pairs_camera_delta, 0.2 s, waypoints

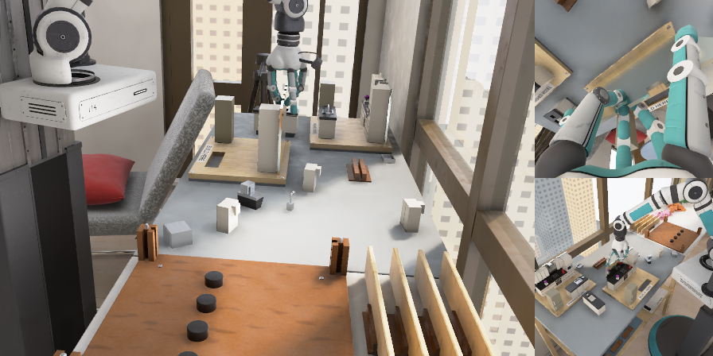R 44 -208 1446, -6 92 39, -99 -9 6, 4, tips 0 -9 146, 99 -32 140, 6 8 148, -6 8 147, -90 -29 145. Base. Camera 518, 4 -93 -37

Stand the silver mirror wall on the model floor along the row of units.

position x=+0 y=+1 z=+3 rotation rx=-0.1 ry=+0.1 rz=-0.1 grip=-4 thumb thumb_x=+1 thumb_y=+12 thumb_z=-7 index index_x=+0 index_y=+0 index_z=+0 middle middle_x=-6 middle_y=-6 middle_z=-5 ring ring_x=+9 ring_y=-10 ring_z=-8 little little_x=-1 little_y=+0 little_z=+0 | base forward=+1 left=+0 turn_left=+0.0
